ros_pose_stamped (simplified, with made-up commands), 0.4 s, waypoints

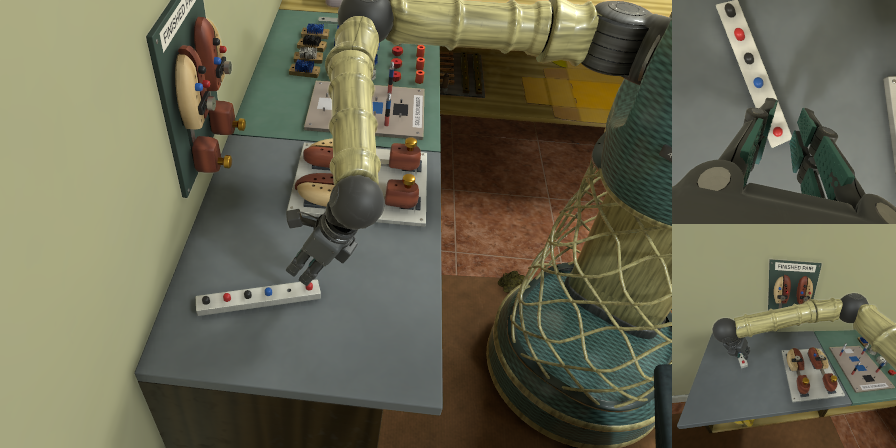R 799 -431 81, 11 -41 -90, -96 -26 0, 28. Base. Camera 1328 98 953, -53 -46 -71, -66 75 2
pose: {position: {x: 0.7989, y: -0.4308, z: 0.0808}, orientation: {x: 0.776, y: -0.592, z: 0.173, w: 0.134}}
gripper: {position: 0.0281}
base: {forward: 0.0000, left: 0.0000, turn_left: 0.000}

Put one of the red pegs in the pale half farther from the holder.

pose: {position: {x: 0.7994, y: -0.4361, z: 0.0476}, orientation: {x: 0.776, y: -0.592, z: 0.173, w: 0.134}}
base: {forward: 0.0001, left: 0.0000, turn_left: 0.000}
